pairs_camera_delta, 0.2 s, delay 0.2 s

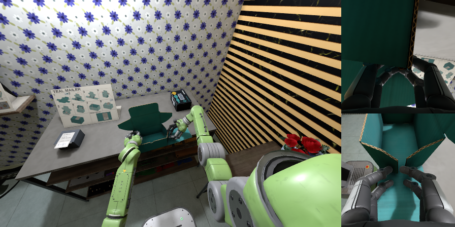R -1 157 828, -68 65 35, -29 -67 68, 14, tips 18 -20 146, 18 11 143, -18 19 146, -18 -19 146. L -239 146 755, -22 -18 96, -94 32 -15, 4, tips 18 14 146, 18 -6 143, -18 -4 146, -18 6 146. Base. Camera 1524, 0 -72 -70

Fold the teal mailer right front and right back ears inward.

R: position x=-4 y=+1 z=+2 rotation rx=-0.2 ry=+0.2 rz=+0.0 grip=+11 thumb thumb_x=+1 thumb_y=-2 thumb_z=+0 index index_x=+0 index_y=+9 index_z=+3 middle middle_x=+0 middle_y=+0 middle_z=+0 ring ring_x=+0 ring_y=+0 ring_z=+0 | L: position x=+0 y=+16 z=+13 rotation rx=-2.5 ry=+0.4 rz=-0.1 grip=-4 thumb thumb_x=+0 thumb_y=-13 thumb_z=-6 index index_x=+0 index_y=+13 index_z=-7 middle middle_x=+0 middle_y=+24 middle_z=-13 ring ring_x=+0 ring_y=-23 ring_z=-12
